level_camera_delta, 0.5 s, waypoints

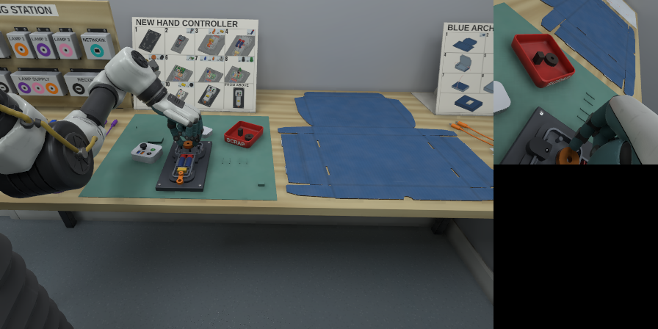R -146 412 645, 1 100 0, 100 -1 -2, 12, tips 14 26 124, 15 62 125, 7 44 66, -10 42 59, -22 41 53. Base. Camera 458, 1 60 80, 100 -1 0

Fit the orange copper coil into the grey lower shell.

R503514500500500500488t500505499i501495498m500500501r500499501l500500500 B500500500
